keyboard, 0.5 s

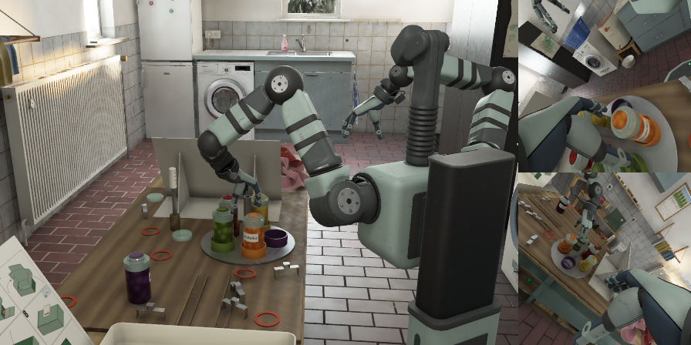R 299 388 1523, 1 100 0, -97 1 23, 81, tips 13 -10 103, 18 89 104, 3 90 105, -11 90 102. L -37 553 1387, -1 100 1, -74 0 -67, 74, tips 13 4 104, 20 -82 106, 5 -83 105, -8 -34 55. Base. Camera 720, 0 31 95, 100 0 0

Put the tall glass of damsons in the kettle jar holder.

L> a78 r6 s26 e20
